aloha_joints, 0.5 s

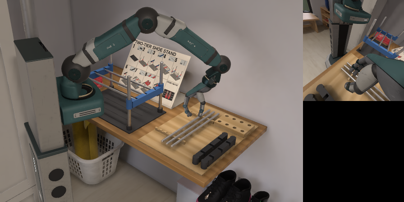R joints 25 49 78 82 -139, 487 -238 184, -16 -36 -92, -52 82 -23, 32, tips 15 23 124, 24 70 125, 6 70 125. Torso joints 698. Base. Camera -290 -1240 929, 43 76 -48, 88 -48 2
[0.440, 0.848, 1.360, 1.440, -2.430, 0.33, 0.015, 0.023, 0.124, 0.024, 0.070, 0.125, 0.006, 0.070, 0.125, 0.698, 0.000, 0.000, 0.000]

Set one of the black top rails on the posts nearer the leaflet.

[0.502, 1.148, 0.984, 1.436, -2.260, 0.33, 0.015, 0.023, 0.124, 0.024, 0.070, 0.125, 0.006, 0.070, 0.125, 0.698, 0.000, 0.000, 0.000]
